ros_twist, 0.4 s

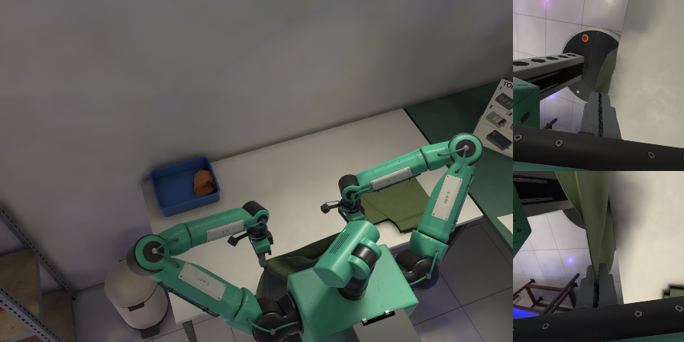R 300 -157 173, -37 -1 -93, 93 1 -37, 3. L 300 184 185, -37 1 -93, 93 1 -37, 2. Base. Camera -357 417 1650, 57 -19 -80, -32 -95 -1

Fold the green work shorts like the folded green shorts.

right_twist: {linear: {x: 0.102, y: 0.002, z: -0.065}, angular: {x: 0.00, y: -0.06, z: 0.00}}
right_gripper: {position: 0.002}
left_twist: {linear: {x: 0.101, y: 0.001, z: -0.066}, angular: {x: 0.00, y: -0.04, z: 0.01}}
left_gripper: {position: 0.000}
cmd_vel: {linear: {x: 0.000, y: 0.000}, angular: {z: 0.000}}
